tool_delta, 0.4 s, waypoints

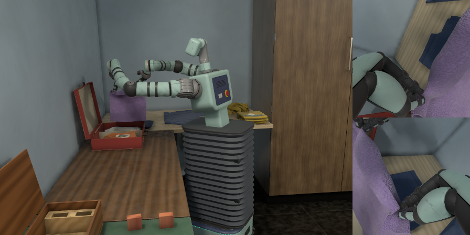R -264 314 2151, -14 98 -11, -55 2 84, 0, tips 13 33 105, 18 41 105, 4 41 106. L -424 302 2142, -26 97 2, -11 -1 -99, 0, tips 12 -27 103, 17 -35 103, 4 -36 104. Base. Camera 625, -1 23 97, 100 3 0

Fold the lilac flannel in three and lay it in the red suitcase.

R500500500t502524489i498485493m500493496 L500500500t504476490i497514491m500508495
